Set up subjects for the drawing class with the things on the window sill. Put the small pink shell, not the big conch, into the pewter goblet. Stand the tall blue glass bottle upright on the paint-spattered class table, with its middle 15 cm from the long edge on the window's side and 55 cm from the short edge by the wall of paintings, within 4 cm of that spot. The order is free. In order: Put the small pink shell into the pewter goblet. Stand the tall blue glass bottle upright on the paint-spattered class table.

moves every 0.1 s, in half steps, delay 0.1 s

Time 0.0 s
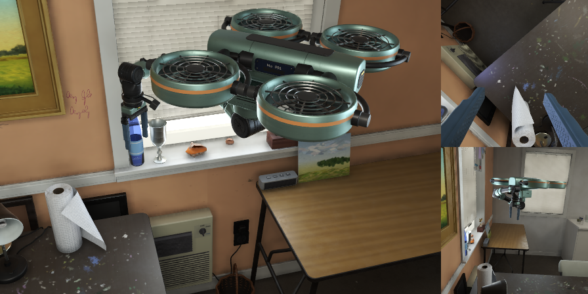C533 R431721594500600500450500413080e476675652

hold
R505504506
R512508515
R523516534502498502500
R535526553502498504497
R547534568503498506500
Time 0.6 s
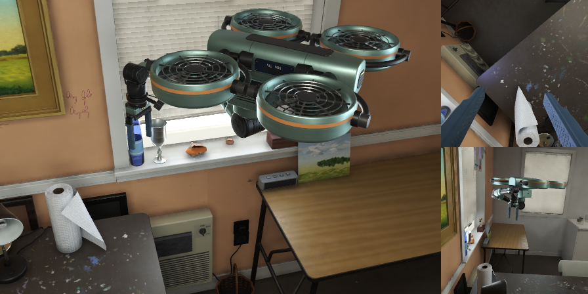C533 R436724601498600501451500413077e482677659

R554538579505496506500e577528563
R556540583504496504500e586528558
R554540581504496504500
R556540581505496506500
R556540581505496506496e606536538
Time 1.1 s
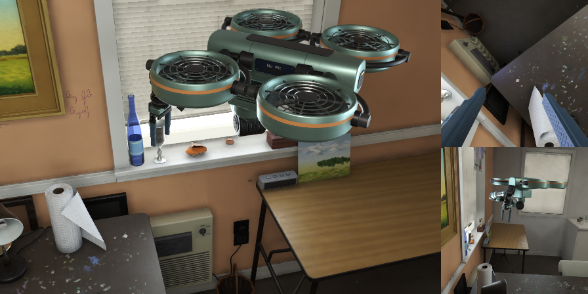C533 R453736626492600505454500411076e506687675

R556540583504496504500e613528525
R556542583504496504500e614536515
R556542581504496504500e615548507
R556540581504498504497e612550495
R556540583505498506500e617554482
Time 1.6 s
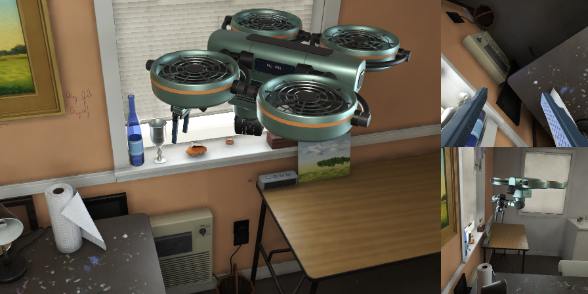C533 R468748648487599508457501410070e538699678

R556540583505496506500e614550473
R556540583506496503500
R556540583506496503500
R556540581505496506500
R556540581505496506496e575534444
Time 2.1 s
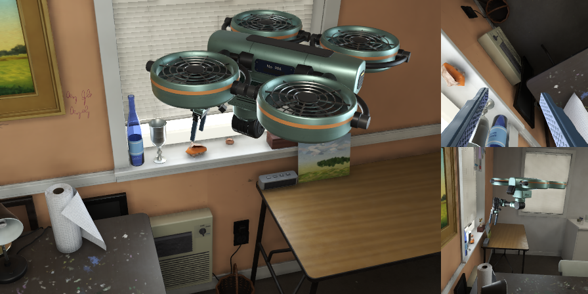C533 R482758669482598511460503408070e566713667

R556540581504496504500e567530445
R556540583504498504497e555528448
R554542581505498506500e545528451
R554540581507496505500
R556540583506496503500
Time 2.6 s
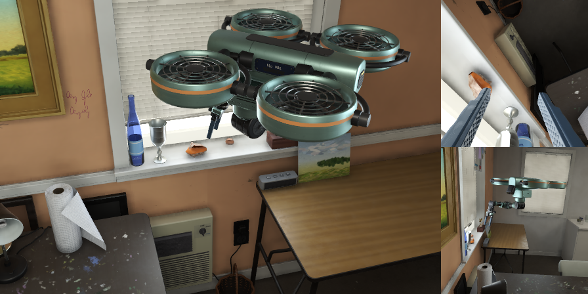C533 R497769691476596514463504407064e580721653

R556540581504496504500
R556540581505496506500
R556540581505496506496e507514485
R556540581505496506500e500508496
R554540581507496505496
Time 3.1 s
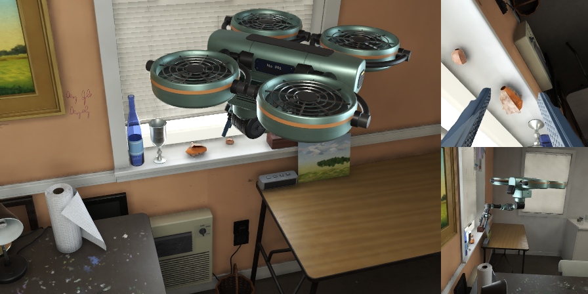C533 R513780714471594516466505406060e583726649

R552542581506496503500
R546544584504496504500
R534552583505496506500
R518560583507496505497
R499566574507496505500
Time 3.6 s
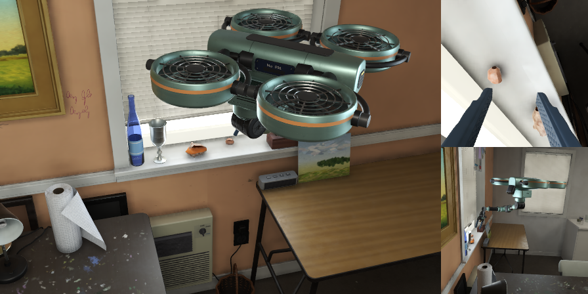C533 R524796738465592518470508405056e574732655

R484564564507498505500
R478552546504498504500
R479534528
R487516515
R495506507502500500500
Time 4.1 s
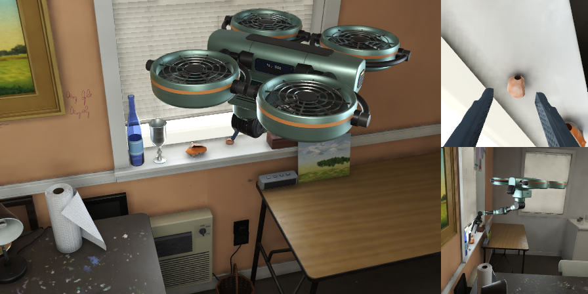C533 R520806747462591520471509405056e562736662

hold
hold
R498500500500500502497
R496504500500500504500e502498498
R494510499503500506497
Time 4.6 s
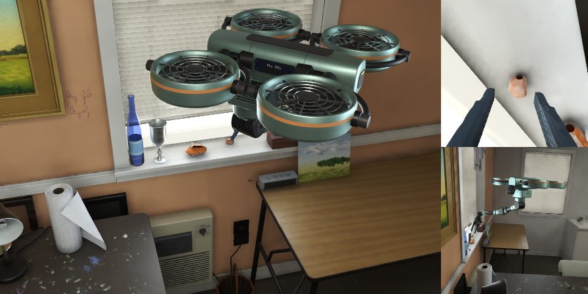C533 R519807747461590521471509405050e562736662

R490518499503502510500
R484526500503502514497
R484528504
R484528506
R486524505
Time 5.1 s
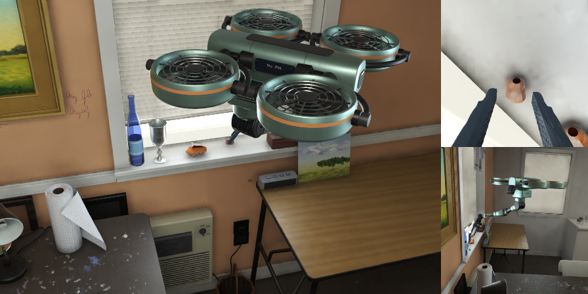C533 R516813748455586523470509405047e559740662

R488520505
R494510503
R500502500500500502497
hold
R500500500500500500497
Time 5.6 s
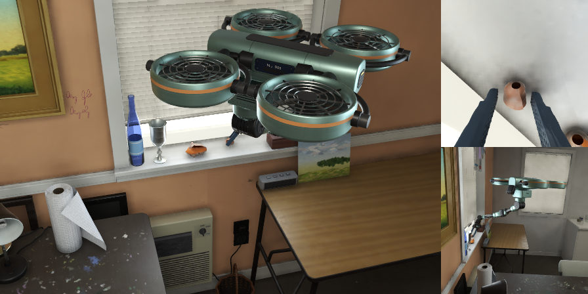C533 R515816748454586523470509405044e557741662

hold
R500500500500500500497
hold
R500500500500500500497
hold
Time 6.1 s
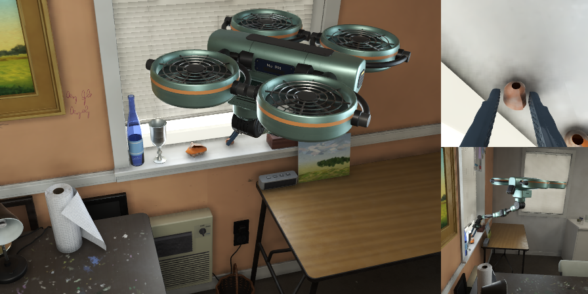C533 R514816748454586523470509405035e557741662

R500500500500500500497
hold
R500500500500500500497
hold
R500500500500500500497
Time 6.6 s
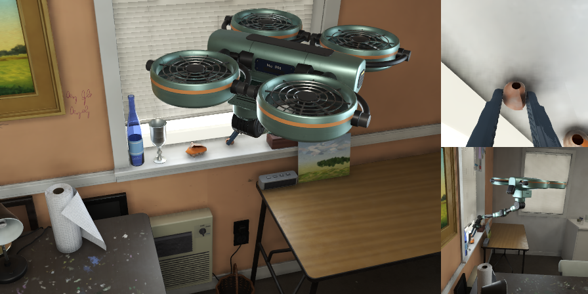C533 R514816748454586523470509405031e557741662

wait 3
R502488498500500498500
R501470494498498496500
R491448487497498492500
R474432478495500488500e530464503
R449430471493500487500
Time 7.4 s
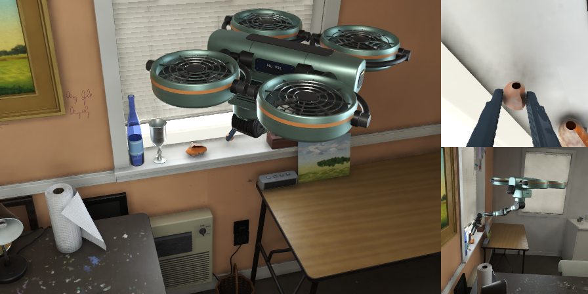C533 R511803745460590520471508405031e562737662

R428436467493500487500
R416440464493498487500
R416438464493498487500
R418438466493500489500e469454533
R418440466493500489500
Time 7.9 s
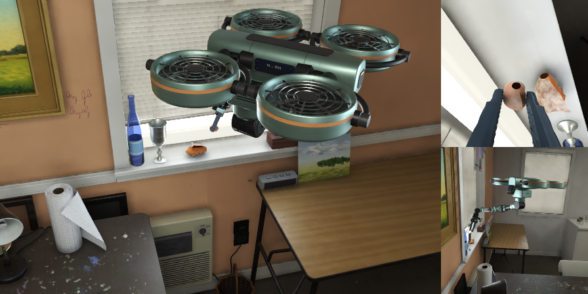C533 R491788736471595515472506404031e558726669

R416440464493498487500
R416438464493498487500
R416438466493500487500
R418440466493500487500
R416440464495498488500e422454520
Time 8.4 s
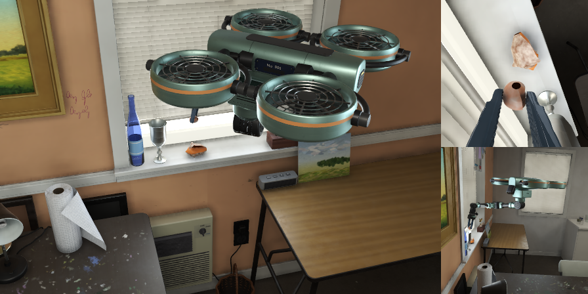C533 R468771726483598508474504404031e540714678

R416446464495498488500e415452514
R412456462493500487500
R408470459493500487500
R410484459493500487500
R418496464495500488500
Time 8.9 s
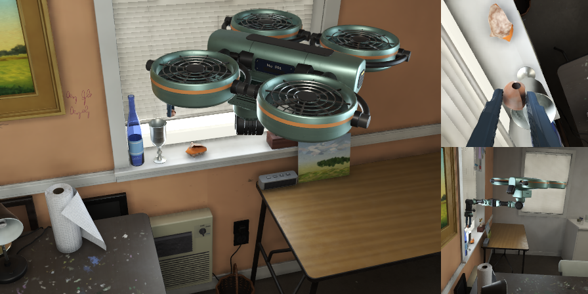C533 R444761715496600502475500403031e512705678

R441502474497498492500
R464504483
R485502493500500498500
hold
hold
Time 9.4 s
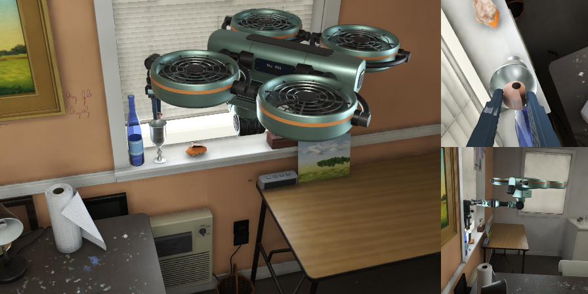C533 R435761711500600500475500403031e500704675

hold
R498512502
R498526504
R498542502
R498554502e502520498
R498554500500500502500
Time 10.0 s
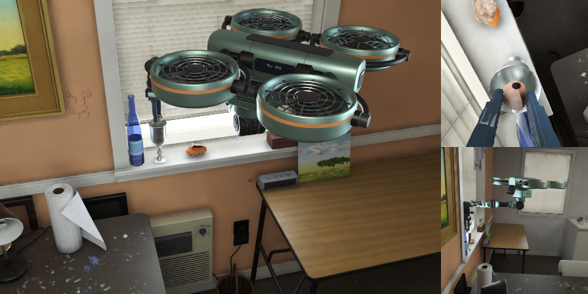C533 R434768712500600500475500403031e500708675

R500548500
R500546500
R500544502
R500538500
R500528500500500500503
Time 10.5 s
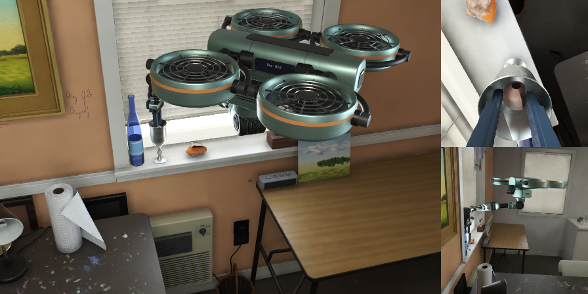C533 R434782712499600500475500403031e500714674

R500514500
hold
hold
hold
hold
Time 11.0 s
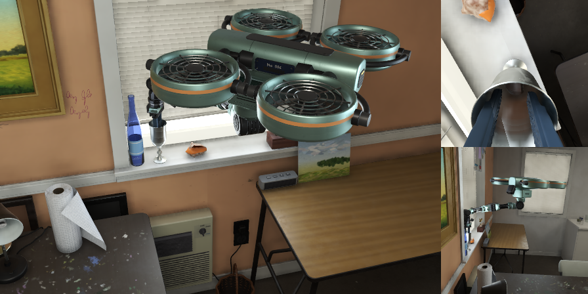C533 R434784712499600500475500403034e499715674

R500490500
R500476500
R500454500
R500434498
R498416498e500454504
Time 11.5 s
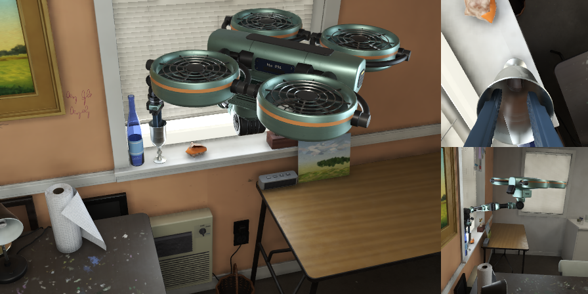C533 R434775712499600500475500403034e500711675

R496406498500500500506e496448502
R483404496501494510500e506452503
R471408491502488522512
R463408488503484528500
R460408486503484528500
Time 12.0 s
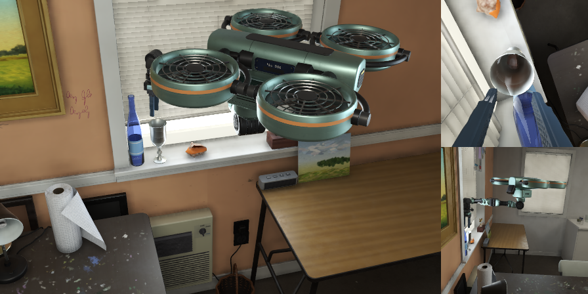C533 R428749710486599501483499402052e504700676

R458410486503484528500
R456414486505484528500e514474499
R457442490505486526500e510484499
R459470494502488522500
R468496497502490516500
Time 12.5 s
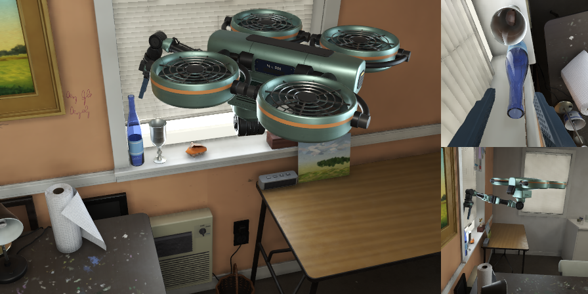C533 R418731707464593501496500400052e506695676

R478510498501494510500
R488508499
R496502500500500502500
hold
hold
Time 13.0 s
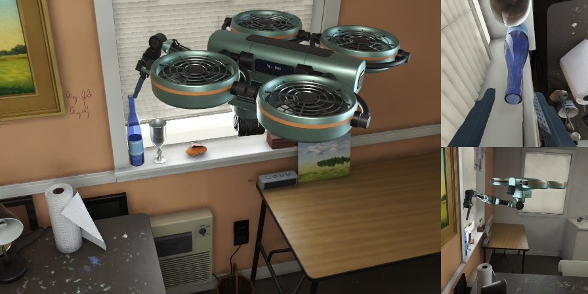C533 R414732707458591500499500400052e506697676

R496510500
R492524499500500500495
R484542500
R476554500500500500495
R474556501
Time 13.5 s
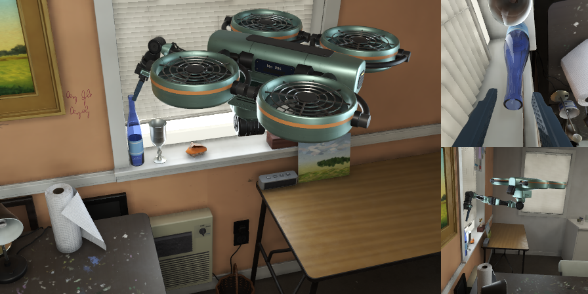C533 R411738707458591500499500400044e504701676

R478550500
R484538502
R488526499
R494514501
hold
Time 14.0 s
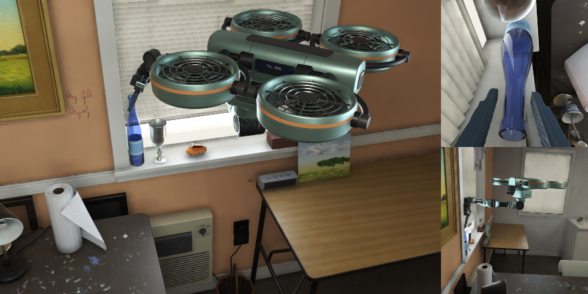C533 R406749707458591500499500400044e500706675

hold
R500498500500500500460
R500498500500500500460
R500500500500500500460
R500500500500500500472
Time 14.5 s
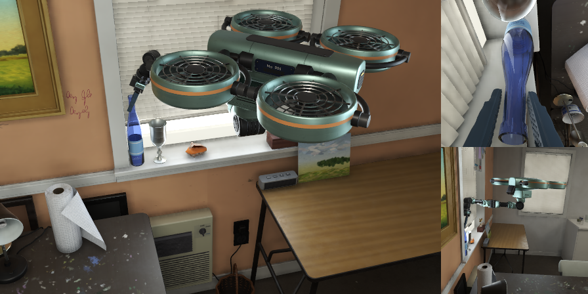C533 R406749707458591500499500400028e500706675

hold
R502494500
R504486502
R508470503
R510462503
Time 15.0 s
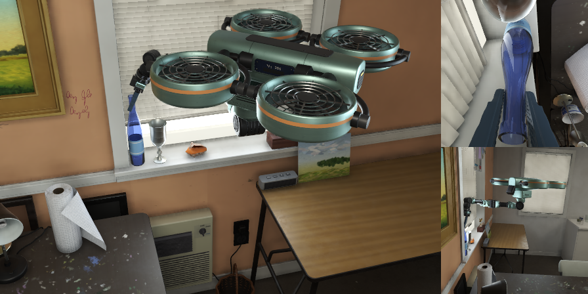C533 R407748707458591500499500400028e500705675

R510466501
R508476501e508484501
R504486502e508486501
hold
hold
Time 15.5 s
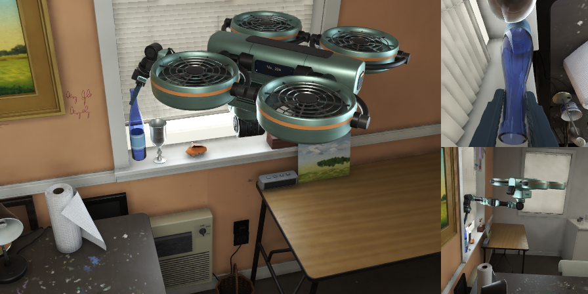C533 R409741708458591500499500400028e502701676

hold
R503496490
R506496477
R512496459
R516496440500498500500
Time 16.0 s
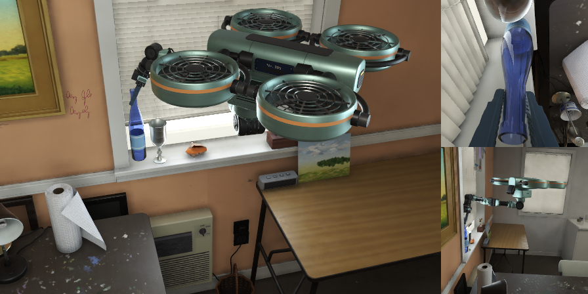C533 R410741704458591501499500400028e505703677

R518498418
R519500404e539506508
R518504396498498500500e535502507
R515508392e520502504
R511512392
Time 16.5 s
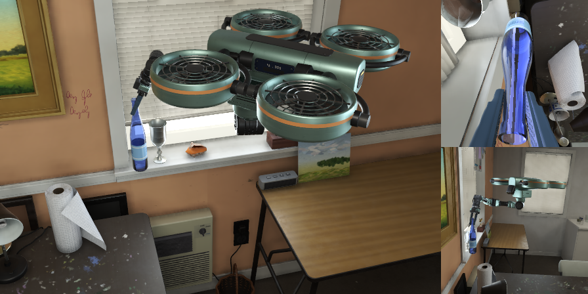C533 R415743677457590500501500400028e515705679

R508516393500498500500
R506520393
R504524393e478502496
R502524395498498498500
R500522396
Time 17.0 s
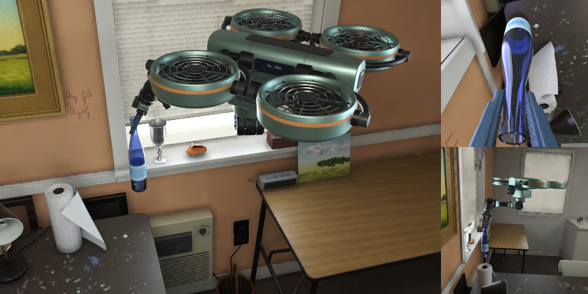C533 R416748651457591500501500400028e510707678

R500524394500498500500
R500524394e450502487
R502524393500498500500e444500481
R502524395e433502472
R502526395498498498500e431506469
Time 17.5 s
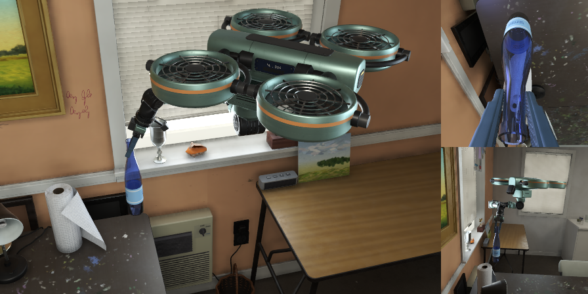C533 R416755621457590499503501400028e495708673

R502524395498498498500e428504463
R500522396
R500522396500498500500
R502524395
R502524393
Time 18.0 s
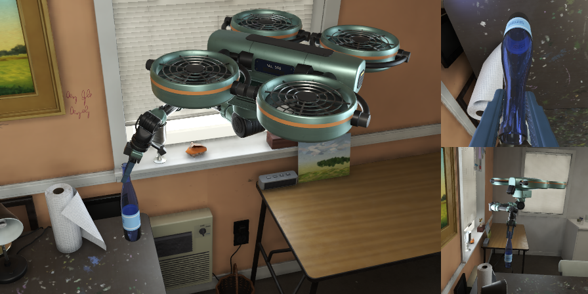C533 R416763593458591498504500400028e474710659

R502524395500498500500e432506424
R502522395e440508423
R502522395498498500500e445512413
R502526395498498500500e453514414
R500530398e461518411
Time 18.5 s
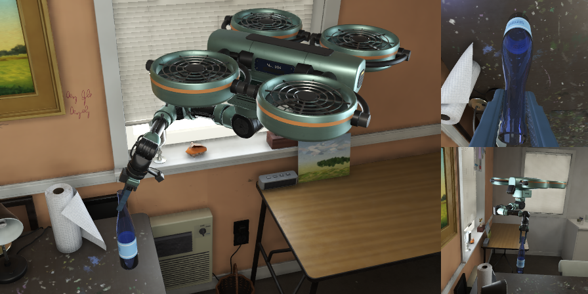C533 R416771561458591498506500400028e458714636

R502538401500498500500e469522411
R505550407e477524414
R504556415500498500500e486528419
R503554429e493526430
R502550443500498500500
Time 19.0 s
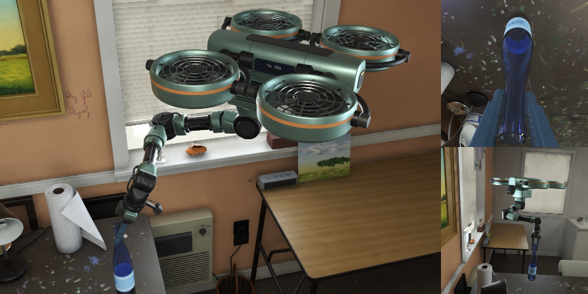C533 R416784538457590497507500400028e452721613

R503544466
R503536486
R502526498
R502516500
R500506500
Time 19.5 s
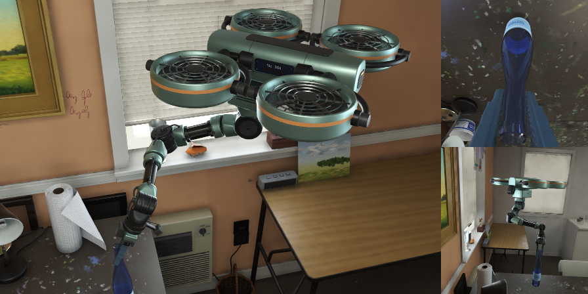C533 R417794531457590497507500400028e453726607

hold
hold
R500502502500500500530
hold
R504494504
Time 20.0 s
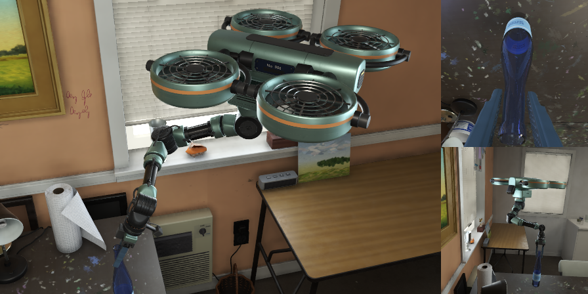C533 R417795532458591497507500400048e453726607

R508480501
R514460501e495478509
R522442502e493470509
R526426503e493466511
R528418503500500498500e493462509
